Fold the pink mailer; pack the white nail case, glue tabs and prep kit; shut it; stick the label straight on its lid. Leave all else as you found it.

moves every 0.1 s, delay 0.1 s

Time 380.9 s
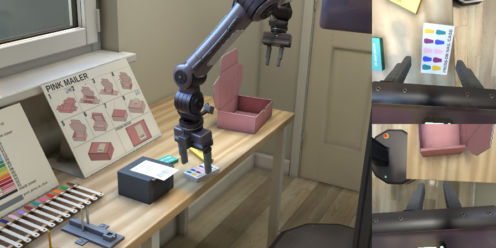C521 R589634765482591462409500542034e671544795 L511670604511599511572500431084e546542576

hold
R501500500
L502500501
L504505503
L506511506
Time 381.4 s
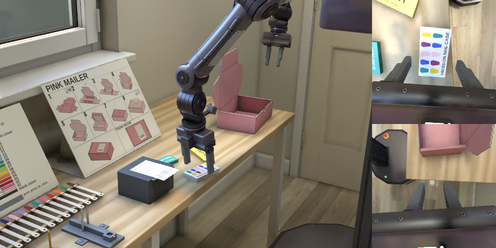C521 R589634765482591462409500542034e671544795 L512671604511599511572500430084e546542576

L504513504
L502512502
L501507500
hold
hold
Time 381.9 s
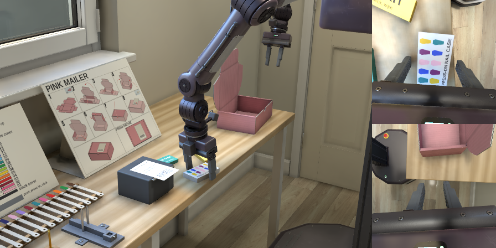C521 R589634765482591462409500542034e671544795 L513677606512599511572500430084e544545579

L501499500500501501468
hold
L501499500500500500500
hold
hold
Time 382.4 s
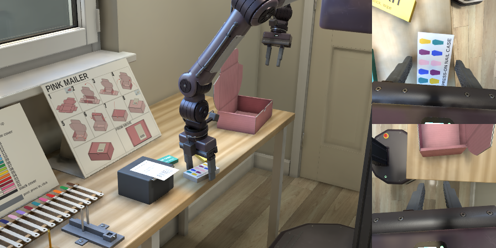C521 R589634765482591462409500542034e671544795 L514677606511599511571500430073e544545579

hold
hold
hold
L501480500
L501460500
L501453500
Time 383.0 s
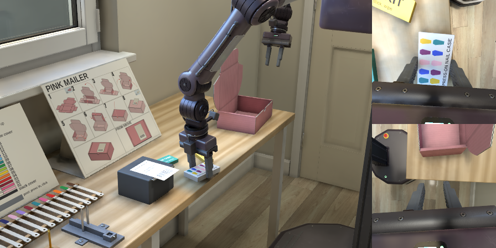C521 R589634765482591462409500542034e671544795 L513673606511599511571500430057e545543577

L503455503
L509461515500498499500
L516471529500497499500
L522484543499496500500
L527494552499496500500
